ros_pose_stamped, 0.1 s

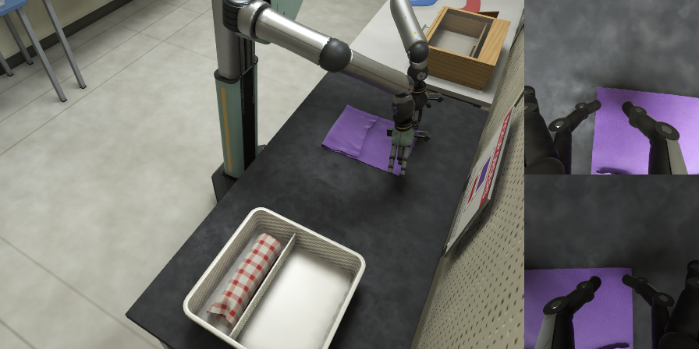R 710 -105 68, 27 1 -96, 4 -100 0, 30, tips 0 -25 145, 23 102 130, 0 23 146, -23 102 129. L 700 121 70, 28 1 -96, 4 -100 0, 30, tips 0 25 145, 23 -102 129, 0 -23 146, -23 -102 129. Base. Camera 756 -1247 1147, -33 56 -76, 86 51 0
right_pose: {position: {x: 0.7104, y: -0.1054, z: 0.0681}, orientation: {x: -0.990, y: -0.021, z: -0.138, w: 0.002}}
right_gripper: {position: 0.0302}
right_thumb: {thumb_x: 0.0000, thumb_y: -0.0248, thumb_z: 0.1447}
right_index: {index_x: 0.0230, index_y: 0.1019, index_z: 0.1295}
right_middle: {middle_x: 0.0000, middle_y: 0.0231, middle_z: 0.1465}
right_ring: {ring_x: -0.0230, ring_y: 0.1024, ring_z: 0.1294}
left_pose: {position: {x: 0.6998, y: 0.1215, z: 0.0700}, orientation: {x: -0.990, y: -0.018, z: -0.143, w: 0.005}}
left_gripper: {position: 0.0303}
left_thumb: {thumb_x: 0.0000, thumb_y: 0.0248, thumb_z: 0.1451}
left_index: {index_x: 0.0230, index_y: -0.1025, index_z: 0.1292}
left_middle: {middle_x: 0.0000, middle_y: -0.0233, middle_z: 0.1463}
left_ring: {ring_x: -0.0230, ring_y: -0.1022, ring_z: 0.1294}
base: {forward: 0.0000, left: 0.0000, turn_left: 0.000}

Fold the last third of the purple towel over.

right_pose: {position: {x: 0.7102, y: -0.1087, z: 0.0516}, orientation: {x: -0.990, y: -0.016, z: -0.138, w: 0.002}}
right_gripper: {position: 0.0307}
right_thumb: {thumb_x: 0.0000, thumb_y: -0.0256, thumb_z: 0.1450}
right_index: {index_x: 0.0230, index_y: 0.1022, index_z: 0.1293}
right_middle: {middle_x: 0.0000, middle_y: 0.0232, middle_z: 0.1463}
right_ring: {ring_x: -0.0230, ring_y: 0.1028, ring_z: 0.1293}
left_pose: {position: {x: 0.7029, y: 0.1207, z: 0.0545}, orientation: {x: -0.989, y: -0.011, z: -0.146, w: 0.006}}
left_gripper: {position: 0.0308}
left_thumb: {thumb_x: 0.0000, thumb_y: 0.0251, thumb_z: 0.1450}
left_index: {index_x: 0.0230, index_y: -0.1033, index_z: 0.1285}
left_middle: {middle_x: 0.0000, middle_y: -0.0232, middle_z: 0.1466}
left_ring: {ring_x: -0.0230, ring_y: -0.1019, ring_z: 0.1296}
